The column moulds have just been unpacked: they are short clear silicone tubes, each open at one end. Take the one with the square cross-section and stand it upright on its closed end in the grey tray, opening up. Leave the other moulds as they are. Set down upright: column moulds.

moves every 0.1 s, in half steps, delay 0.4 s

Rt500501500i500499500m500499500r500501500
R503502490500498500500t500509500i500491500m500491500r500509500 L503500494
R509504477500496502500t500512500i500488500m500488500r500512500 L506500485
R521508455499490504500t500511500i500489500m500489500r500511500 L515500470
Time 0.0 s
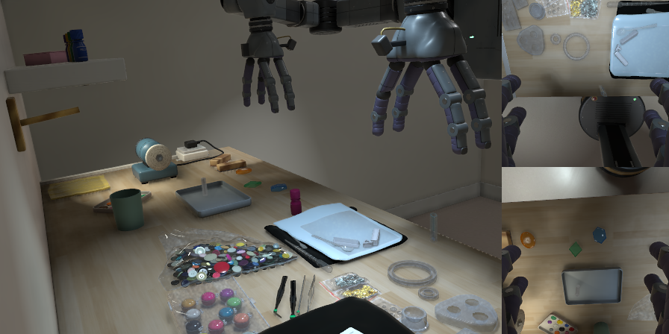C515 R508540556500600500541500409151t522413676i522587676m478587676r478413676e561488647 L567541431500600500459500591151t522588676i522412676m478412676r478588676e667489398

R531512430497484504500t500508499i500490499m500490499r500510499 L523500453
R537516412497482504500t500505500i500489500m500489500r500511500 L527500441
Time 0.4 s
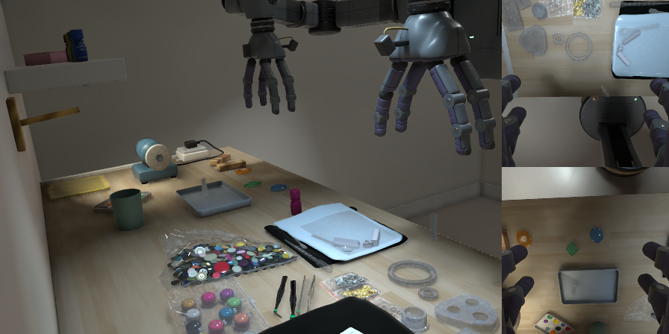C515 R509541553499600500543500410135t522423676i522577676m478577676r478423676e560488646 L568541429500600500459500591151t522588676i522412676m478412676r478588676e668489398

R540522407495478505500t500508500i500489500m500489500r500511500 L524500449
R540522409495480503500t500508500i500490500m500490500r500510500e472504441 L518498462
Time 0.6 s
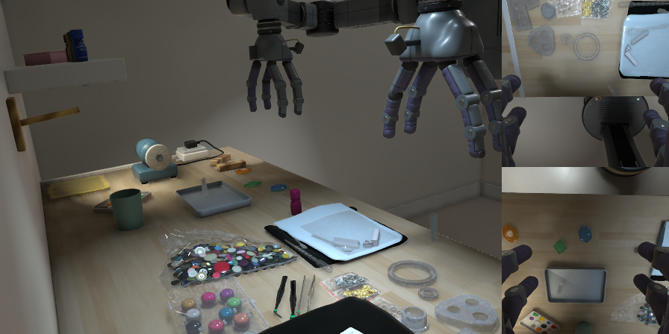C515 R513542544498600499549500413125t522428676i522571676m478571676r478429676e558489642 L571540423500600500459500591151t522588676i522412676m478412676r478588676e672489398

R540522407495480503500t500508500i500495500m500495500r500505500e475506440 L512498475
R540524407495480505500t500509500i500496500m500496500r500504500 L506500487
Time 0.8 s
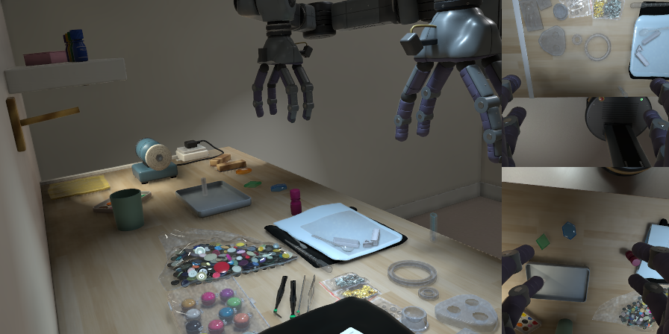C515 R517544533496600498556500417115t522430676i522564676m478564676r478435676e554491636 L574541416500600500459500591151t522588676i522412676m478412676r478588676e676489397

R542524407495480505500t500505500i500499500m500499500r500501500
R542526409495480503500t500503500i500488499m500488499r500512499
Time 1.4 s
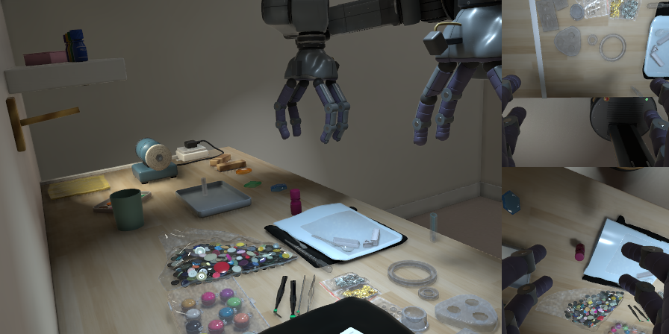C515 R532553499492599492575500434088t522444676i522551676m478551676r478448676e544495610 L578541408500600500459500591151t522588676i522412676m478412676r478588676e682488397

R541532411493480503500
R536532418493482503500
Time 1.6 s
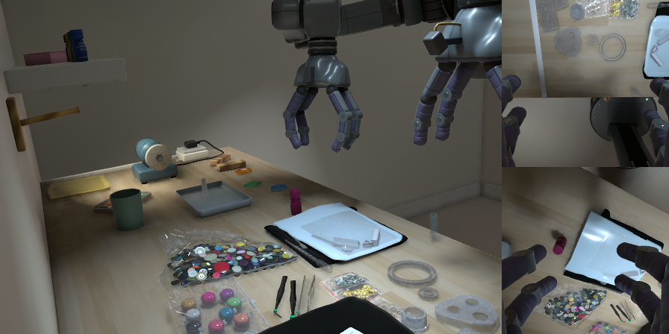C515 R535556492492599490579500439085t522445676i522548676m478548676r478452676e544496606 L578541408500600500459500591151t522588676i522412676m478412676r478588676e682488397

R531530426493484503500e506510442
R522522445493488503500e506506456
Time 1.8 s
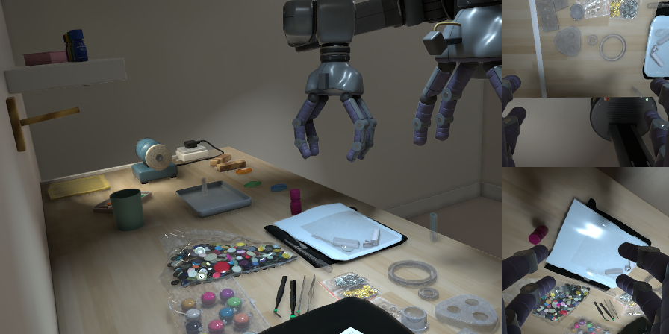C515 R539559481491599487584500446084t522447676i522550676m478550676r478450676e543498598 L578541408500600500459500591151t522588676i522412676m478412676r478588676e682488397

R515514466496492501500e504502474
R508508485e502502488
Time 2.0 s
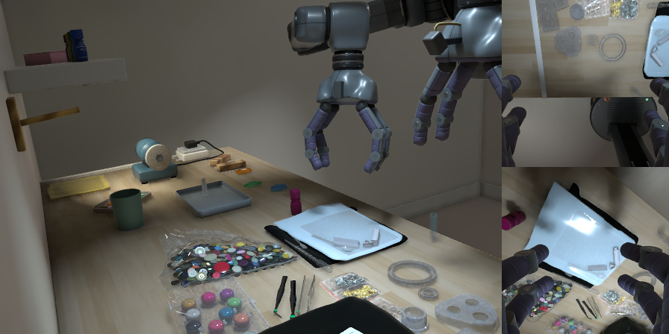C515 R544563471491598485588500452086t522447676i522552676m478552676r478448676e543500589 L578541408500600500459500591151t522588676i522412676m478412676r478588676e682488397

R501502496e500502498
Re500500502
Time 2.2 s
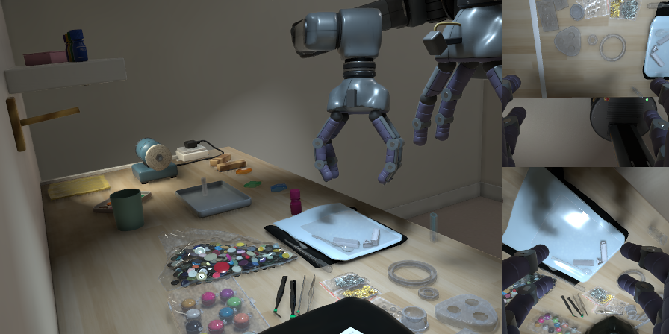C515 R547566463491598483590500457086t522447676i522552676m478552676r478448676e544501582 L577541408500600500459500591151t522588676i522412676m478412676r478588676e682488397

hold
Rt500501500i500499500m500499500r500501500
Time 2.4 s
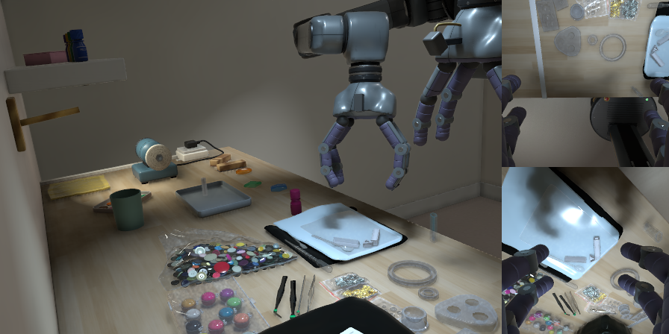C515 R549567460492598482592500460086t522447676i522552676m478552676r478448676e545502579 L578541408500600500459500591151t522588676i522412676m478412676r478588676e682488397

R502500500498498502500t500509500i500490500m500490500r500510500
R502502498493498503500t500512500i500488500m500488500r500512500
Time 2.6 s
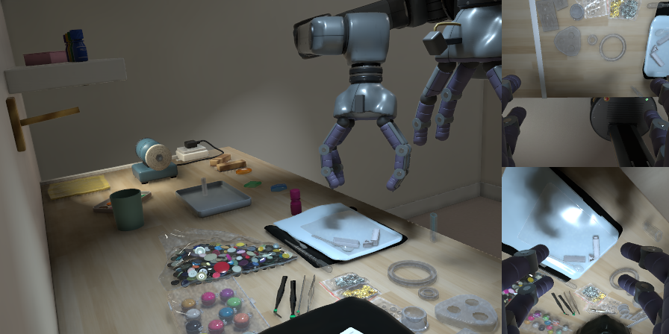C515 R549567460492598481591500459086t522447676i522552676m478552676r478448676e545502578 L577541408500600500459500591151t522588676i522412676m478412676r478588676e682488397

R503506496485498506500t500512500i500488500m500488500r500512500
R503510494476498509500t500512500i500488500m500488500r500512500
R505514493472496512500t500512500i500488500m500488500r500512500
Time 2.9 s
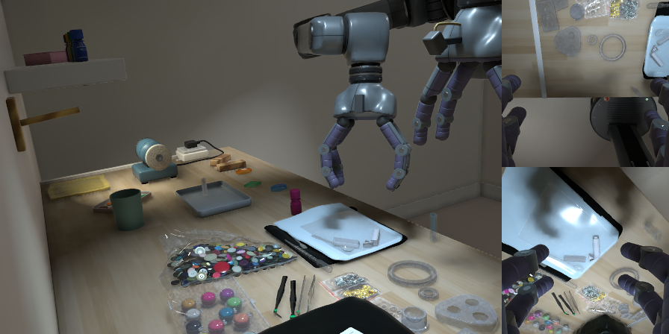C515 R549567460491598481592500460085t522448676i522552676m478552676r478448676e545502579 L578541408500600500459500591151t522588676i522412676m478412676r478588676e682488397

R505516493470496512500t500512500i500488500m500488500r500512500
R507518491470496512500t500512500i500488500m500488500r500512500
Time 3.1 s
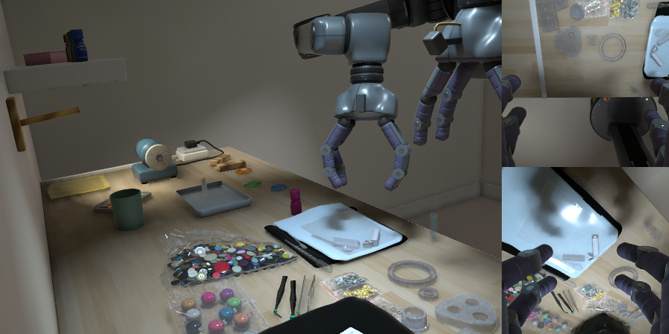C515 R549567460491597479592500460072t522455676i522545676m478545676r478455676e544502579 L578541408500600500459500591151t522588676i522412676m478412676r478588676e682488397

R507520491470496512500t500504500i500497500m500497500r500503500
R507524493468496511500t500507497i500490497m500490497r500510497
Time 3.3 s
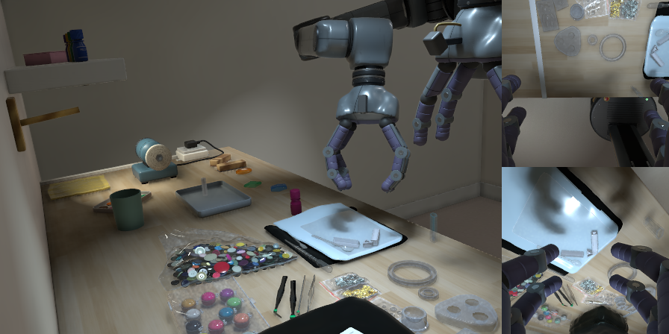C515 R549569459488595471592500461059t522461676i522539676m478539676r478461676e544504584 L578541408500600500459500591151t522588676i522412676m478412676r478588676e682488397

R505526493468496511500t500504500i500496500m500496500r500504500
R505528495470498510500
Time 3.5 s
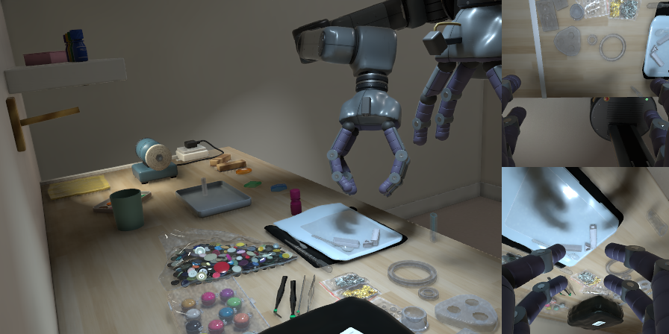C515 R550570457484590460593500463043t522469676i522531676m478531676r478469676e544506589 L578541408500600500459500591151t522588676i522412676m478412676r478588676e682488397

R505530495475498508500t500499501i500501501m500501501r500499501
R505528495481498507500t500508497i500487496m500487496r500513496
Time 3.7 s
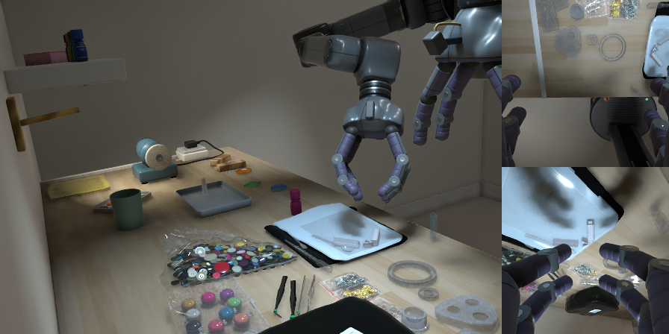C515 R551573455480582447593500464032t522475676i522526676m478526676r478474676e546510596 L578541408500600500459500591151t522588676i522412676m478412676r478588676e682488397

R505520497487498506500t500501500i500499500m500499500r500501500
R502510500493498503500t500507498i500492497m500492497r500508497
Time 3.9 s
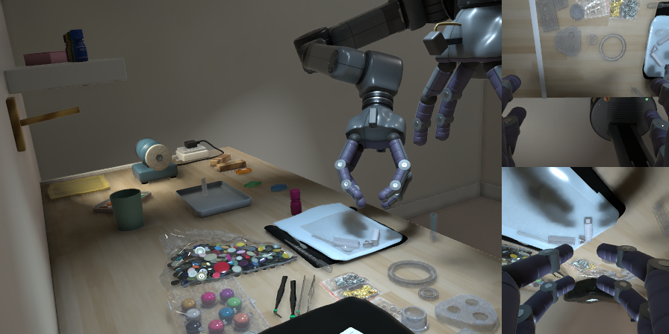C515 R551576454477575438594500466024t522479675i522522675m478522675r478478675e547514600 L578541408500600500459500591151t522588676i522412676m478412676r478588676e682488397

Rt500496501i500505502m500505502r500495502
R500500500t500497501i500504502m500504502r500496502
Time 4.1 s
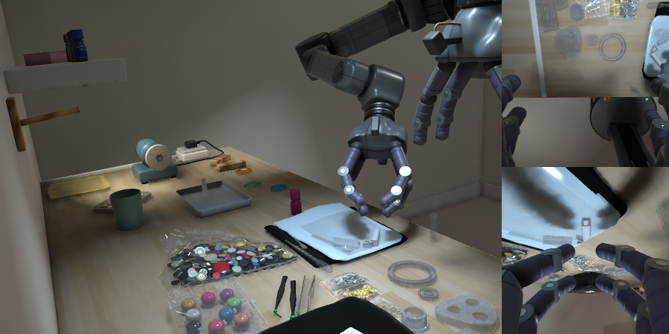C515 R551578454476570432594500466024t522479676i522522676m478522676r478478676e548516602 L578541408500600500459500591151t522588676i522412676m478412676r478588676e682488397

hold
hold
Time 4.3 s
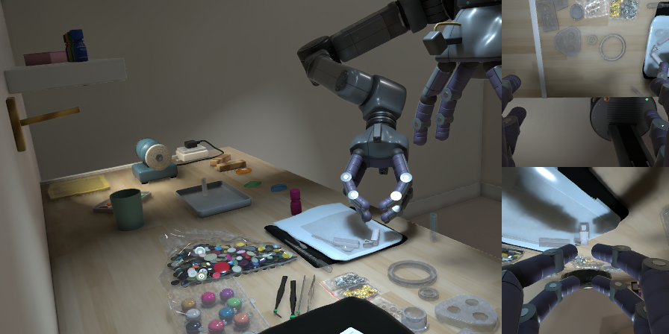C515 R552580453475565429594500467013t522483674i522516674m478516674r478484674e549518603 L577541408500600500459500591151t522588676i522412676m478412676r478588676e682488397

R500502502
R500508502
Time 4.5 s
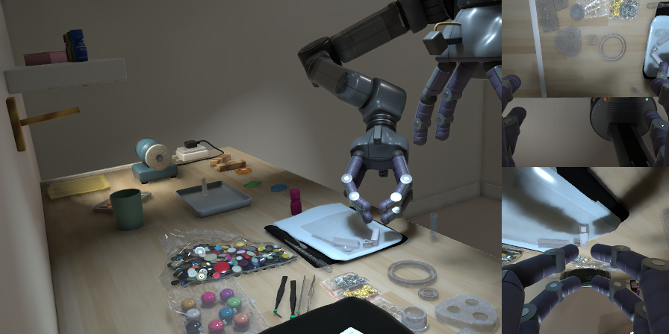C515 R552580453475565428595500468013t522484674i522516674m478516673r478484673e549519604 L578541408500600500459500591151t522588676i522412676m478412676r478588676e682488397

R500512502
R500516500e500502498
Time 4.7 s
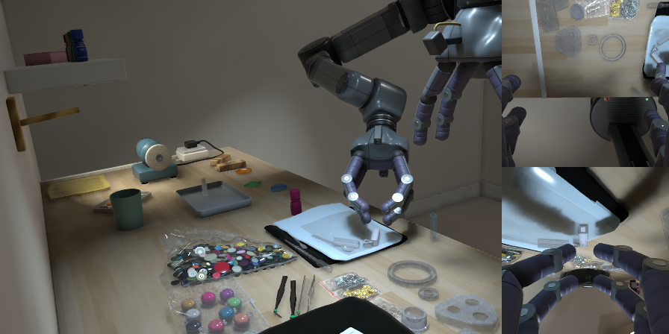C515 R552581453475565428595500467021t522480676i522520676m478520676r478480676e549519604 L578541408500600500459500591151t522588676i522412676m478412676r478588676e682488397

R500518500e500502498
R500516500e502506500
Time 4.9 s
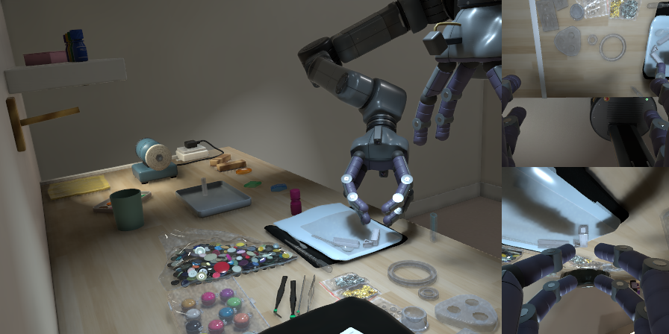C515 R552581453475565428595500467022t522480676i522520676m478520676r478480676e549519604 L578541408500600500459500591151t522588676i522412676m478412676r478588676e682488397

R502512502e502504500
R502508502
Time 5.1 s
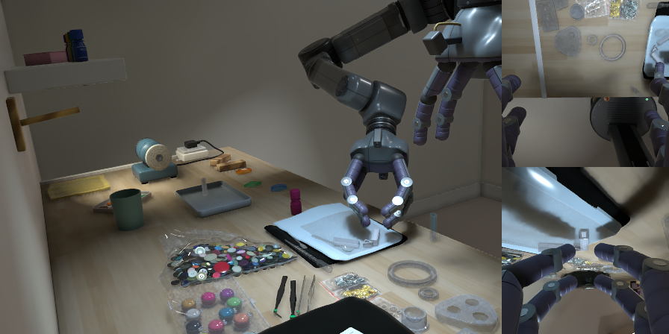C515 R552583453475565428595500467022t522480676i522520676m478520676r478480676e550519604 L577541408500600500459500591151t522588676i522412676m478412676r478588676e682488397

hold
hold
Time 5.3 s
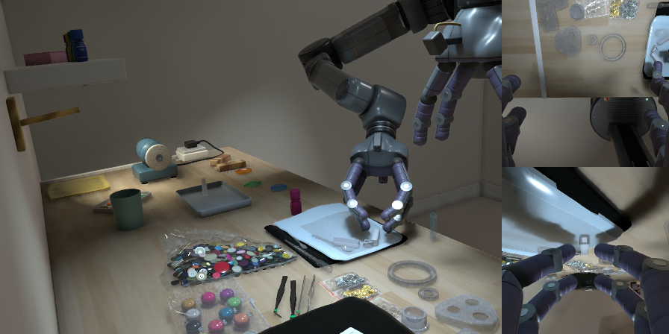C515 R552585453475565428595500467022t522480676i522520676m478520676r478480676e550519603 L578541408500600500459500591151t522588676i522412676m478412676r478588676e682488397

hold
hold
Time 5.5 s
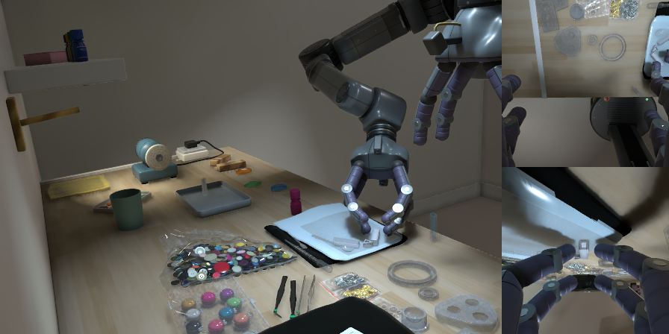C515 R552586453475565428595500467022t522480676i522520676m478520676r478480676e550520603 L577540408500600500459500591151t522588676i522412676m478412676r478588676e682488397

hold
hold
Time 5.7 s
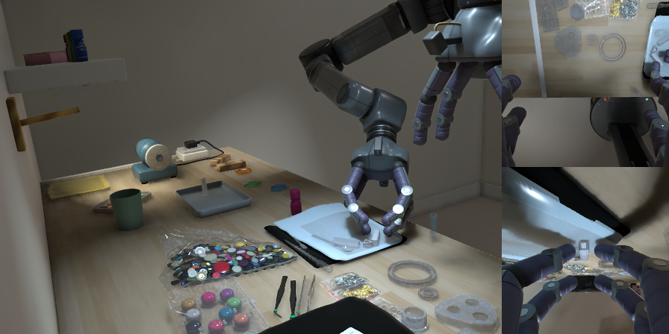C515 R552586453475565428595500467022t522480676i522520676m478520676r478480676e550520603 L578541408500600500459500591151t522588676i522412676m478412676r478588676e682488397

hold
Rt500504500i500496500m500496500r500504500
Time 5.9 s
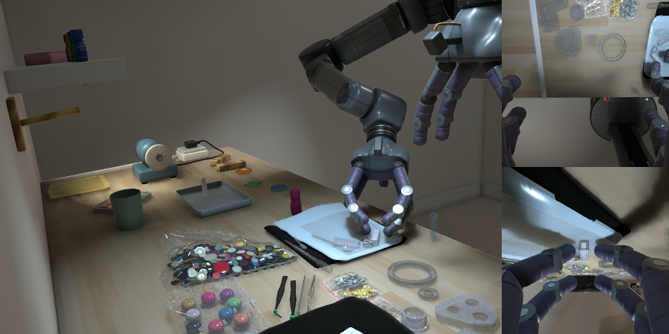C515 R552586453475565428595500467022t522480676i522520676m478520676r478480676e550520603 L577541408500600500459500591151t522588676i522412676m478412676r478588676e682488397

Ri500495500m500495500r500505500
Rt500505500i500495500m500495500r500505500
Rt500504500i500495500m500495500r500505500
Rt500504500i500495500m500495500r500505500
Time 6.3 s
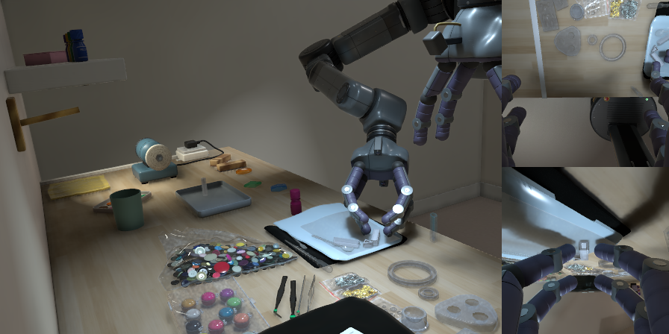C515 R552586453475565428595500467022t522480676i522520676m478520676r478480676e550520603 L578541408500600500459500591151t522588676i522412676m478412676r478588676e682488397

Rt500504500i500495500m500495500r500505500
Rt500499500i500499500m500495500r500505500
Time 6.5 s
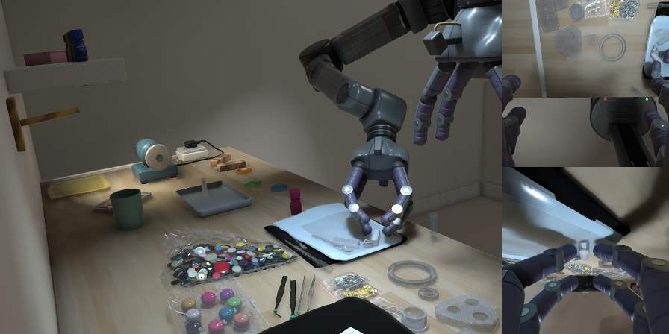C515 R552586453475565428595500467015t522483676i522517676m478517676r478483676e550520603 L578541408500600500459500591151t522588676i522412676m478412676r478588676e682488397

Rt500499500i500500499m500495500r500505500
Rm500494500r500505500
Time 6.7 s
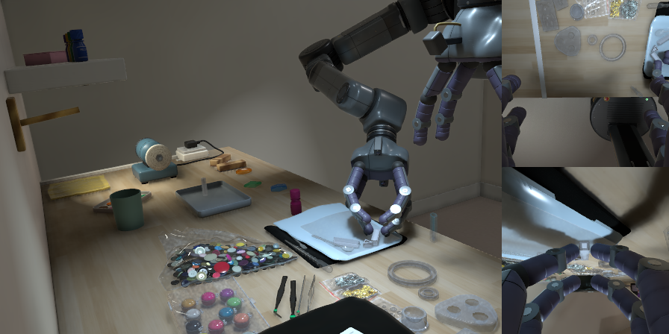C515 R552586453475565428595500467011t522485676i522515676m478515676r478485676e550520603 L578541408500600500459500591151t522588676i522412676m478412676r478588676e682488397

Rm500494500r500506500
Rm500494500r500506500
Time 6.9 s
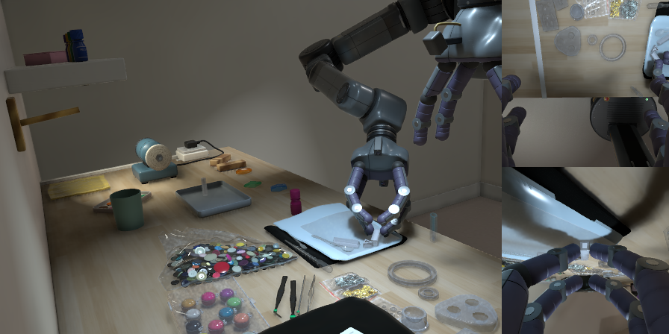C515 R552586453475565428595500467009t522486676i522514677m478512676r478488676e550520603 L578541408500600500459500591151t522588676i522412676m478412676r478588676e682488397

Rt500502499i500498499m500496498r500503498
Rt500506498i500493498m500491496r500508496
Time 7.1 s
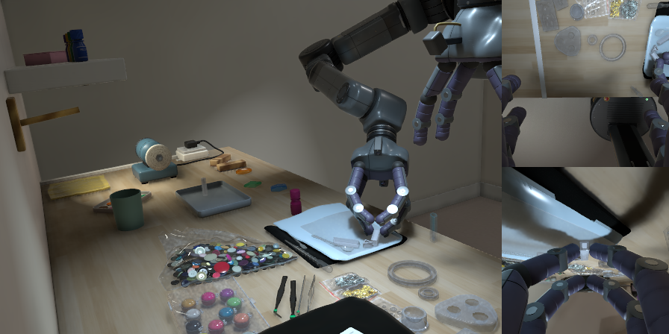C515 R552586453475565428595500467010t522485676i522514677m478510676r478490676e550520603 L578541408500600500459500591151t522588676i522412676m478412676r478588676e682488397

Rm500491495r500509495
Ri500493498
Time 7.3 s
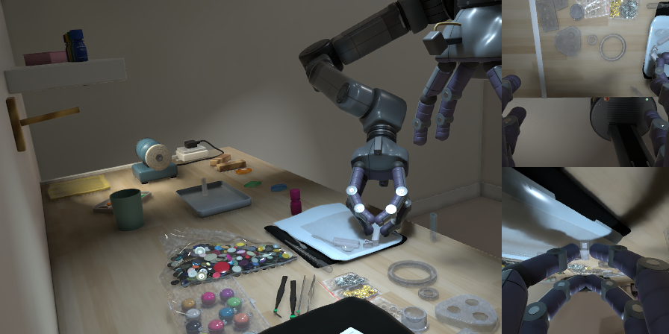C515 R552586453475565428595500467011t522485676i522514676m478508677r478492677e550520603 L578541408500600500459500591151t522588676i522412676m478412676r478588676e682488397

hold
hold
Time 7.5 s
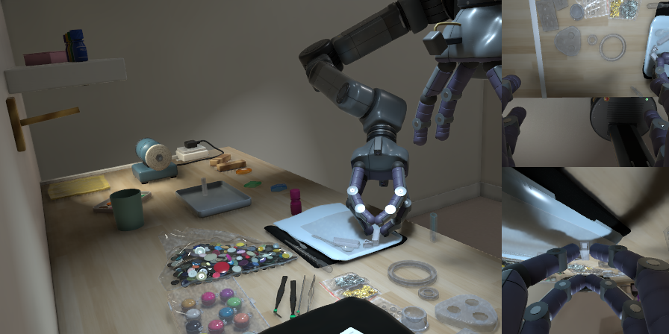C515 R552586453475565428595500467010t522485676i522514676m478508677r478492677e550520603 L578541408500600500459500591151t522588676i522412676m478412676r478588676e682488397

R500496500
R500490500
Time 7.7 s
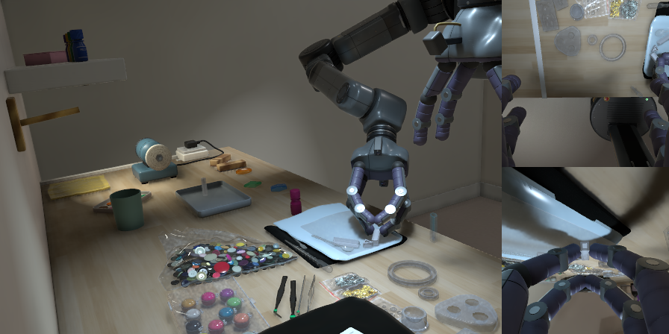C515 R552586453475565428595500467008t522487676i522514676m478507677r478492677e550520603 L578541408500600500459500591151t522588676i522412676m478412676r478588676e682488397

R500482500
R500478500
R500480500
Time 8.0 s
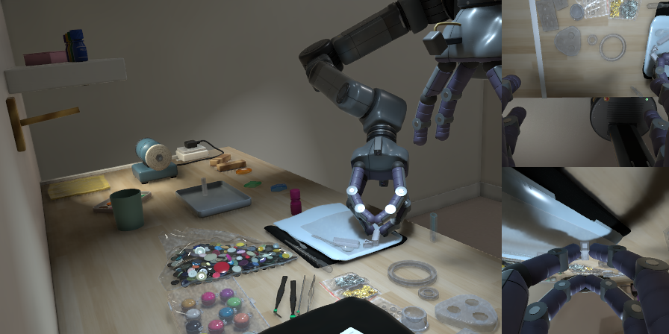C515 R552586453475565428595500467008t522487676i522513676m478507677r478492677e550520603 L578541408500600500459500591151t522588676i522412676m478412676r478588676e682488397

R500484500
hold
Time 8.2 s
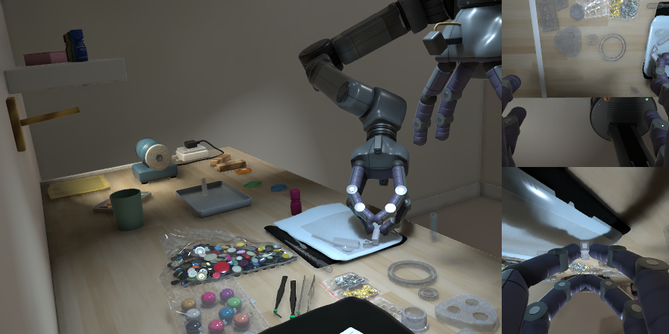C515 R552585453475565428595500467008t522487676i522513676m478507677r478492677e550520604 L577541408500600500459500591151t522588676i522412676m478412676r478588676e682488397

hold
R500500500
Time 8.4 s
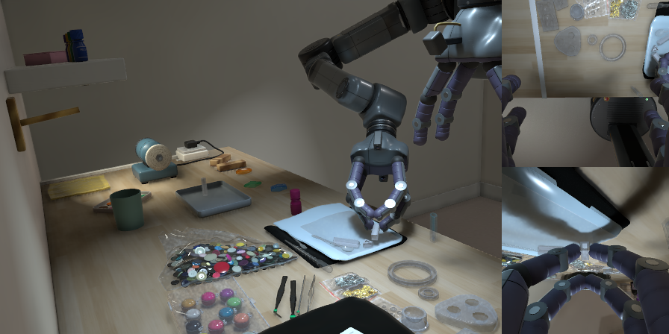C515 R552583453475565428595500467008t522487676i522513676m478507677r478492677e550519604 L578541408500600500459500591151t522588676i522412676m478412676r478588676e682488397

hold
R500496502
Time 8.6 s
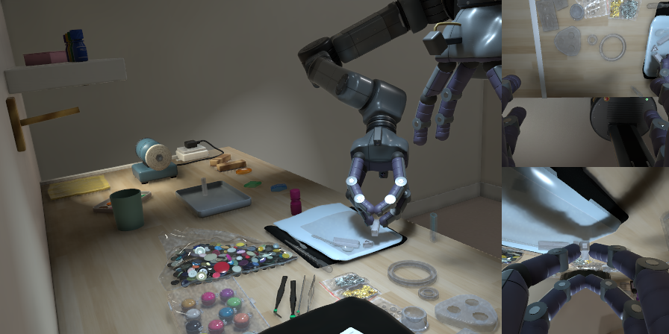C515 R552581453475565428595500467008t522487676i522513676m478507677r478492677e549518604 L578541408500600500459500591151t522588676i522412676m478412676r478588676e682488397

R495486503
R489472508504498499500e489472504
R473454520513494496500
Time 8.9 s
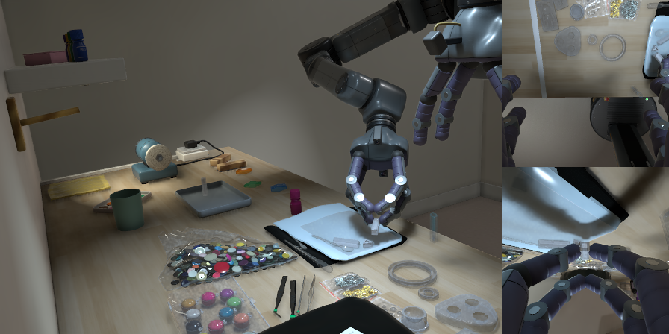C515 R552581453475565428595500467008t522487676i522513676m478507677r478492677e549518604 L577541408500600500459500591151t522588676i522412676m478412676r478588676e682488397

R455440532521490493500
R444444540527486492500
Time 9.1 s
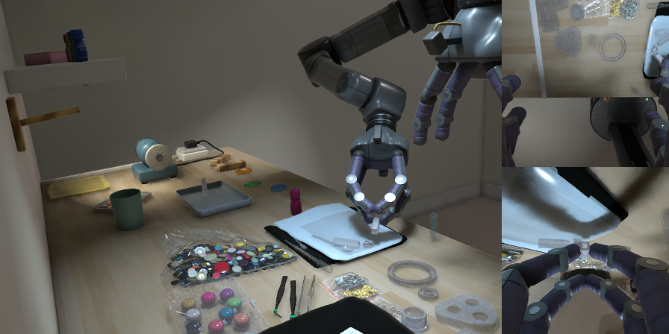C515 R552580454475565428595500467008t522487676i522513676m478507677r478492677e549518604 L578541408500600500459500591151t522588676i522412676m478412676r478588676e682488397

R439454544529484492500
R437466545531484493500
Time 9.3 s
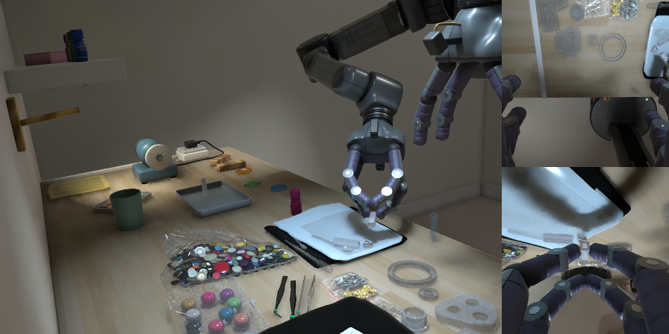C515 R549575456477568430595500469008t522487676i522513676m478507677r478492677e547513605 L578541408500600500459500591151t522588676i522412676m478412676r478588676e682488397

R438476548531486493500
R438484548533486493500
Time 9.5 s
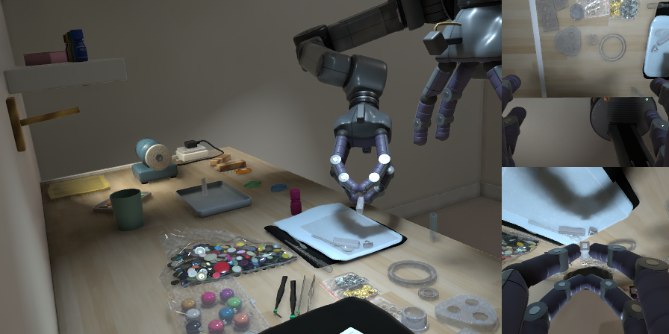C515 R545570459481573435596500472008t522487676i522513676m478507677r478492677e546509606 L578541408500600500459500591151t522588676i522412676m478412676r478588676e682488397

R439488546533484495500
R439490546531484496500
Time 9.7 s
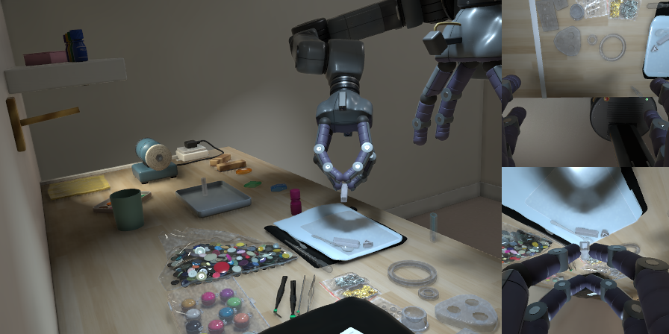C515 R538566464486581443598501478008t522487676i522513676m478507677r478492677e545504608 L577541408500600500459500591151t522588676i522412676m478412676r478588676e682488397

R440496548533486497500
R440498548533486499500
